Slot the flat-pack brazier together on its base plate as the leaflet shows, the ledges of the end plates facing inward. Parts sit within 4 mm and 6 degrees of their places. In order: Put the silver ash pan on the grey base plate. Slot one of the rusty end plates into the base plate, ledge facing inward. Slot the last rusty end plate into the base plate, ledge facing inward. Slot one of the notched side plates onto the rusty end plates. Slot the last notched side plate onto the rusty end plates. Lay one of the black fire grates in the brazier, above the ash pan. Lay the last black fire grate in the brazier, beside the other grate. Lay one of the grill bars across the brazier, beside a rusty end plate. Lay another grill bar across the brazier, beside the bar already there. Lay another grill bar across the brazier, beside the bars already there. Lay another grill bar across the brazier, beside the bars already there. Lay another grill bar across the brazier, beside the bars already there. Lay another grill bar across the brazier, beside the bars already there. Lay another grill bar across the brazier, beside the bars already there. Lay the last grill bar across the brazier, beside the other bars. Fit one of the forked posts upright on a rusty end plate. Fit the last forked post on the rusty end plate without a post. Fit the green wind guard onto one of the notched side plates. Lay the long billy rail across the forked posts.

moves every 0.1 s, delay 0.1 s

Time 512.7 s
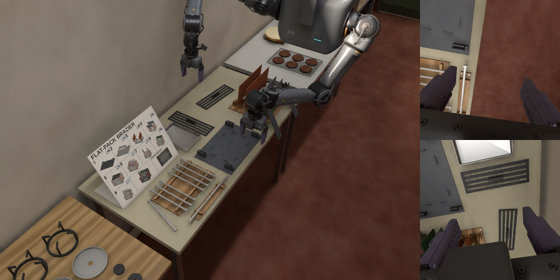C544 R478767645500600500417500555094e489663710 L549783551500600500583500445094e626752591

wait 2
R500501499499499500500
R500502497497498500500
R500504495496497501500
R500505493495496501500
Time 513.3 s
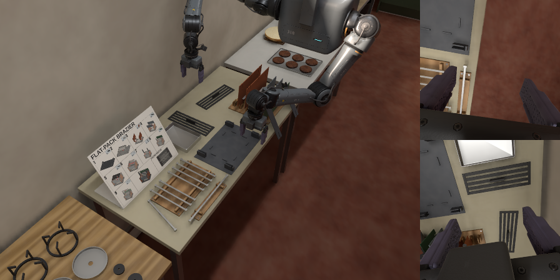C544 R478768644500600497415501553094e489664711 L549783551500600500583500445094e626752591

R499505490493496501500
R499506488491495502500e501519514
R499507486490494503500
R499507485489493504500
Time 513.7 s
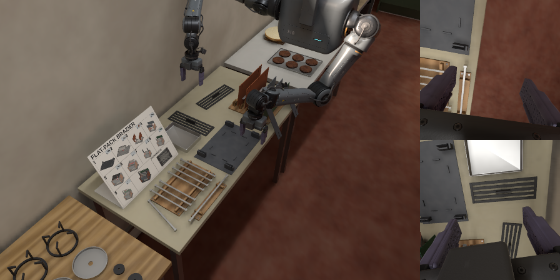C544 R478770640498599486412505547094e489669715 L549783551500600500583500445094e626751591

R498505482487493505500
R498504481486494506500
R497503479486494508500
R496501478486495509500
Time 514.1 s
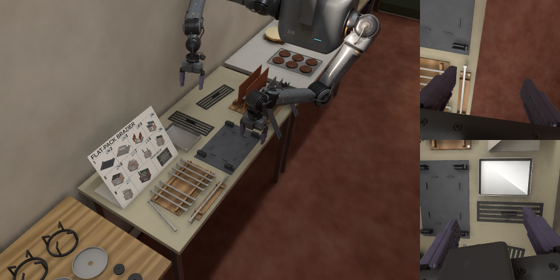C544 R477773632492594466407505536094e491680723 L549783551500600500583500445094e626751591

R494500479486496510500
R494498480486497511500
R493495481486499512500e519544518
R491494484487501513500e523547517
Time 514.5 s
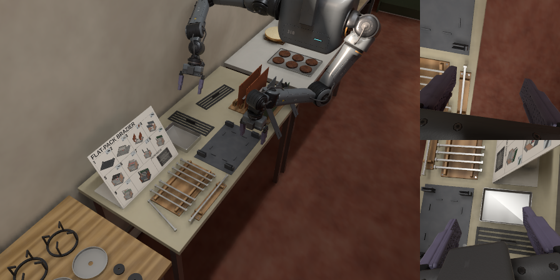C544 R474772622480582446405497530094e496695731 L549783551500600500583500445094e626751591

R490493486489503513500e524547512
R489492490491505513500e526545509
R489492494492507513500e530546506
R489493498494509512500e532545503
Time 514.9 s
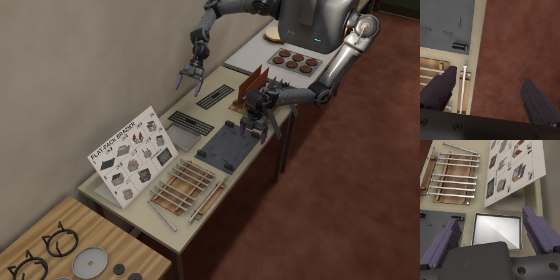C544 R470769617462567436409483537094e507716737 L549783551500600500583500445094e626752591

R490494502497510510500e534544499
R491496506499511509500e536543495
R494500510500512506500e538541492
R498503512502512503500e539539489
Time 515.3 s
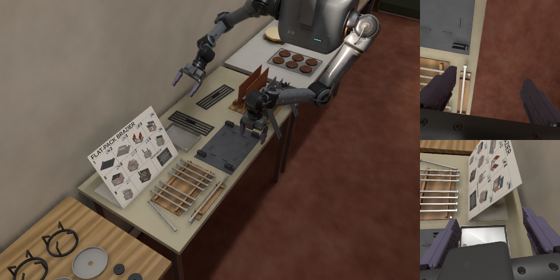C544 R466767619443558442419472552094e522735737 L549783551500600500583500445094e626751591

R500505514503512501500e539535486
R503507516504512499500e539532484
R505509518505512496500e539529481
R507512519504512494500e538525479
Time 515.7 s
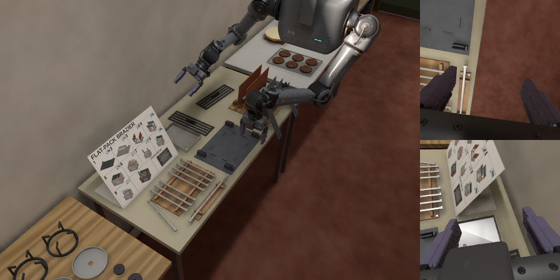C544 R466769626433561456430469564094e539751730 L549783551500600500583500445094e626752591

R509513519503512492500e537521479
R512514520502512490500e535517479
R512514520502511489500e532513479
R513515520501510488500e530511480
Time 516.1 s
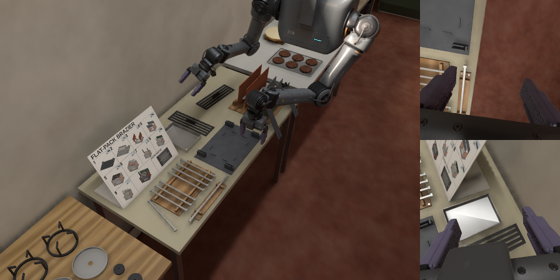C544 R471776634436571471439476575094e557762720 L549783551500600500583500445094e626752591

R515515518500510488500e528508481
R517515517500509488500e526506482
R518515514500508488500e524505483
R518514513500507489500e520503485
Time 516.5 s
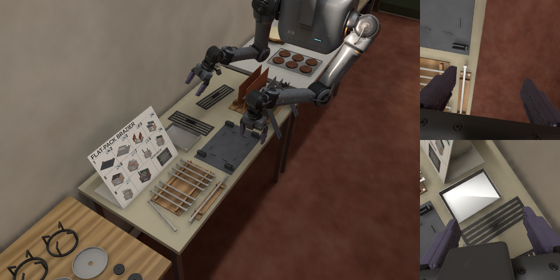C544 R478782642447582479446487583094e571766710 L549783551500600500583500445094e626751591

R517512512500506490500e518501487
R517511508499505491500e517501487
R515509505499504492500e514500489
R512507505499503493500e510500491
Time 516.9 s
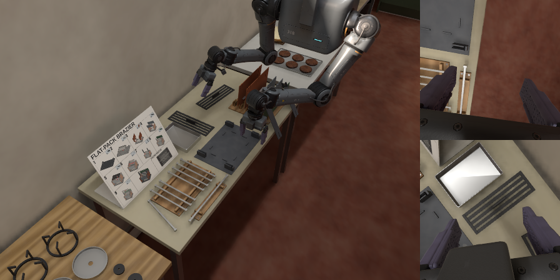C544 R486788646459589482452495588094e580767703 L549783551500600500583500445094e626752591

R510505504499503495500e508500493
R508504502499502496500e506500496
R504503501e502499498
Re501500499
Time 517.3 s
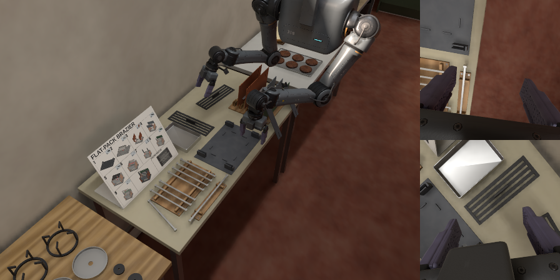C544 R490790648465592482455500589094e585767700 L549783551500600500583500445094e626752591

hold
hold
hold
B500500498
B500499492
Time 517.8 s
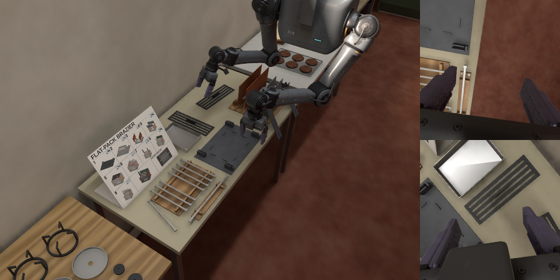C544 R490790648465592482455500589094e585767699 L549783551500600500583500445094e626752591

B499497484
B499496474
B498495465
B498493457
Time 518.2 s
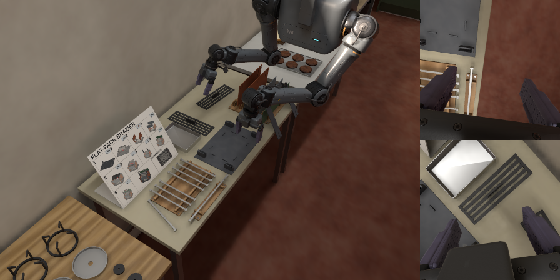C544 R489790655464592484460500592094e586767702 L543783555500600500581500441094e622752592

B498492450
B497491443
B497491437
B496490432
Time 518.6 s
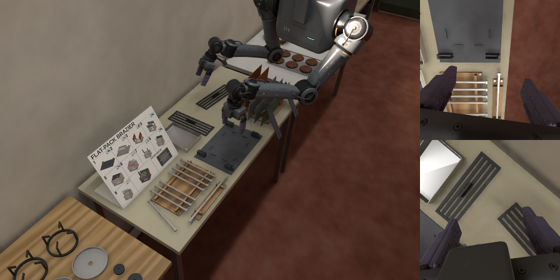C544 R487790679462592490474500597094e591767710 L526783572500600500571500429094e609752596

B496489428
B496489424
B496488422
B496488421
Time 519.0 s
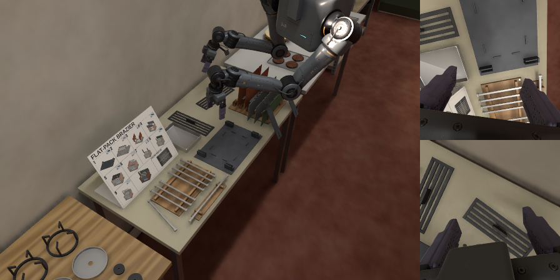C544 R492790713461592498496500600094e600767720 L505783600500600500553500415094e592752605

B496488421
B496489423
B496489425
B496489428
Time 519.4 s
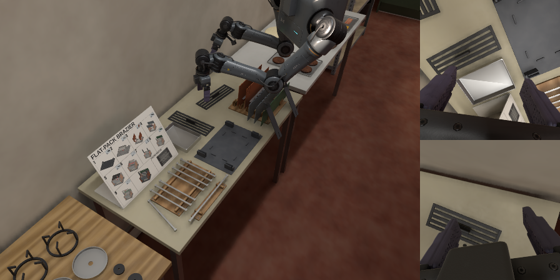C544 R506790748461592508521500598094e612767729 L491783636500600500531500405094e576752619

B496490432
B497491438
B498491444
B498492450
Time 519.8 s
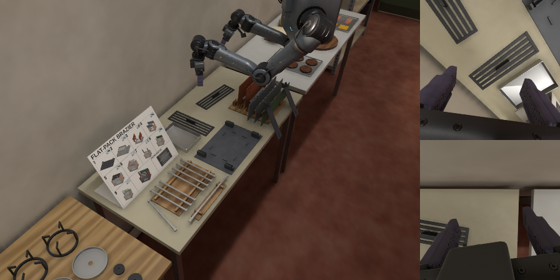C544 R524790776464592516541500591094e624767734 L486783669500600500510500400094e566752634

B498494458
B498495467
B499496475
B499498483
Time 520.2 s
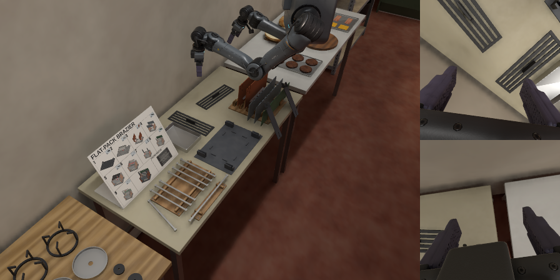C544 R539790791466592521553500585094e632767736 L487783690500600500496500400094e561752645

hold
hold
R500500499
hold
